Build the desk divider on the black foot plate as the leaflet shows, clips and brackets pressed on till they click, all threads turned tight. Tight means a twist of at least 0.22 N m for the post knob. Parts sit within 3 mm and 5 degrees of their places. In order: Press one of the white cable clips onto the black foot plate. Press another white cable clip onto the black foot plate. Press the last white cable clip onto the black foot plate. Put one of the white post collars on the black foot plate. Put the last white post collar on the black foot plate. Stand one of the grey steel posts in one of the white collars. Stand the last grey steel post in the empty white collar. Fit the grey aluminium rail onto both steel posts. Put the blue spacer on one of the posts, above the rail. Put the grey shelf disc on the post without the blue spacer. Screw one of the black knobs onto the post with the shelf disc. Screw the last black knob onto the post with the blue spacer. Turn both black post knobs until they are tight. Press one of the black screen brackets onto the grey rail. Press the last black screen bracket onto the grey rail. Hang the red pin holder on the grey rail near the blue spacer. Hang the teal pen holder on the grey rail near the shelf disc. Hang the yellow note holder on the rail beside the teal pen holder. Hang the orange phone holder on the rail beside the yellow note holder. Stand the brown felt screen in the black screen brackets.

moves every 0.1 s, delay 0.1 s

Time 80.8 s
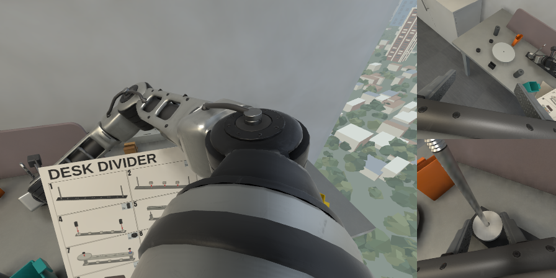C538 R372619338433564538550501586053e464545341 L378531200449569551571500571110e449507116 E425538

hold
hold
R501502500
R500501500499500500515
hold
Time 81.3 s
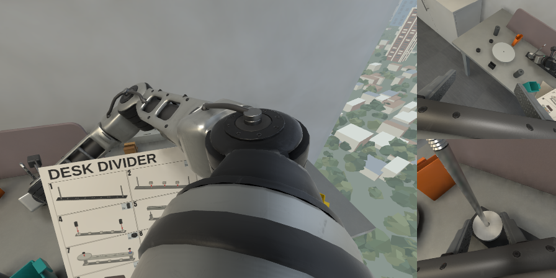C538 R372619338433564538550501586053e464545341 L378531200449569551571500571110e449507116 E425538

hold
hold
R501499500
R504496498
R507492496
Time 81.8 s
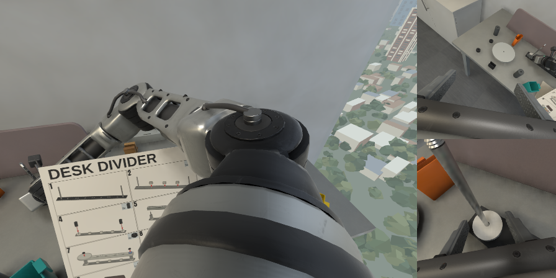C538 R372619338433564538550501586068e464545341 L378531200449570551571500571110e449507116 E425538

R512486493
R516482491e508486509
R514484492e508488508
R510490495
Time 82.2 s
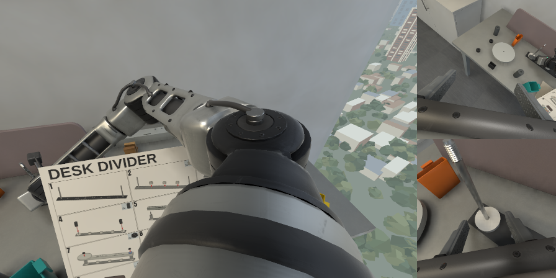C538 R377614335433564538550501586068e468541344 L378531200449569551571500571110e449507116 E425538

R505496498
hold
hold
R504499501500499499500
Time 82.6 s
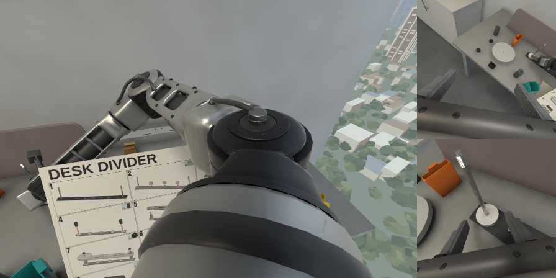C538 R379611334433564538550501586068e469540346 L378531200449570551571500571110e449507116 E425538

R510497503500497498500
R519495507500493497500
R528492510500489496500
R536489511501486495500
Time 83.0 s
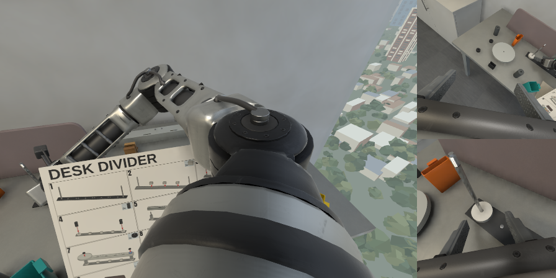C538 R386609336433567533544500590068e474538349 L378532200449569551571500571110e449507116 E425538

R539487510501483494500
R539485506500482495500
R537484503500482497500e554494512
R533483500501481498500e552500508
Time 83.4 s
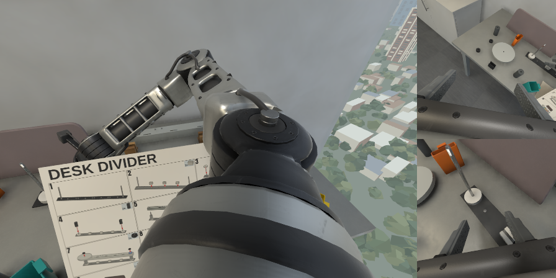C538 R402603339432571516520497598068e495532357 L378531200449569551571500571110e449507116 E425538

R530483498501481499500e547500504
R526482497500481500500
R523482497499481500500
R521481497499481501500
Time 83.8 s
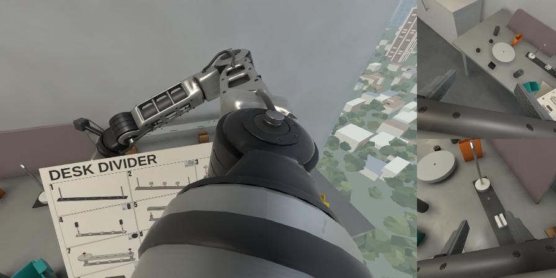C538 R415596338430572497492496600068e516532359 L378532200449569551571500571110e449508116 E425538

R520481496498481502500
R519480495498481502500
R519479494498481502500
R521478492497481503500e523510492
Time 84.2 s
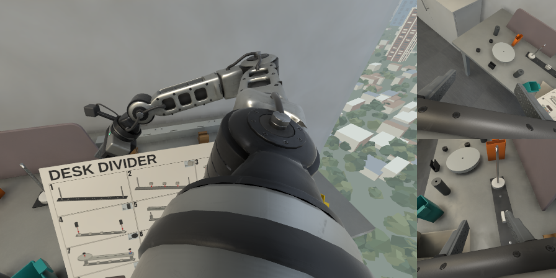C538 R423587337432570476466498594068e530533357 L378532200449569551571500571110e449508116 E425538

R523477490496481504500e522510493
R524476488495483505500e520510492
R523477488496485505500e518509492
R517482490497489504500
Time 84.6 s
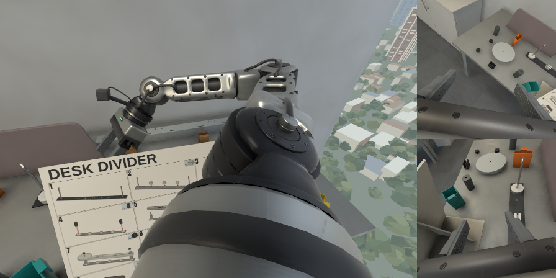C538 R434577332437563455443500582068e539537354 L378531200449570551571500571110e449507116 E425538

R511489494498493503500
hold
R501499499499499500500
hold
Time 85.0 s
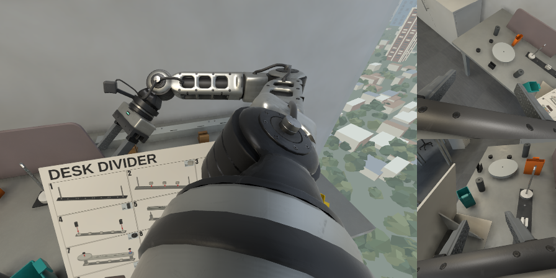C538 R438573330438560448436500577068e543539352 L378531200449569551571500571110e449507116 E425538

hold
hold
B500500495
B500500487
B500500478
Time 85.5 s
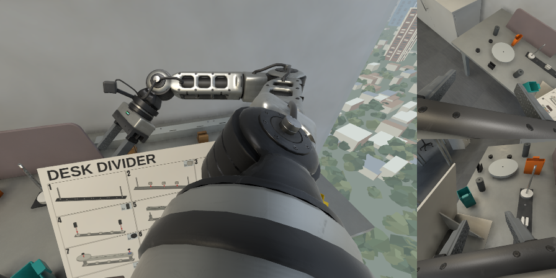C538 R438573330439560448436500576068e542539352 L378532200449569551571500571110e449507116 E425538

R501500501 B500500468
L500500501 B500500459
B500500451
B500500444
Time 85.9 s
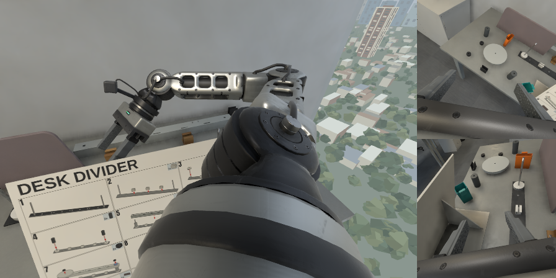C538 R438573330439560448436500577068e541539353 L378532200449570551571500571110e451507115 E425538

B500500438
L500500501 B500500432
R501500500 B500500427
B500500423
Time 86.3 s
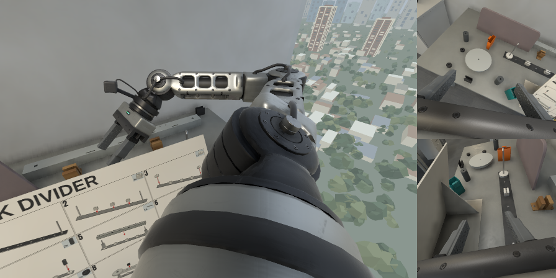C538 R438573330439560448436500577068e540539353 L378532201449570551571500571110e452507114 E425538

B500500421
B500500420
B500500419
B500500419
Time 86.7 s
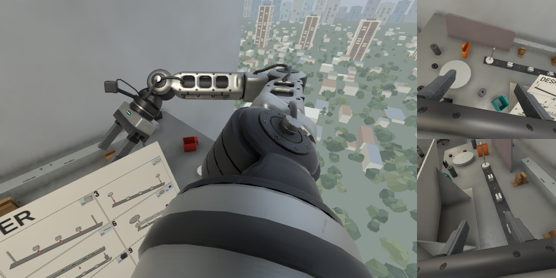C538 R438572330439560448436500577068e540539353 L378532201449570551571500571110e452507114 E425538

B500500421
B500500424
B500500428
B500500433
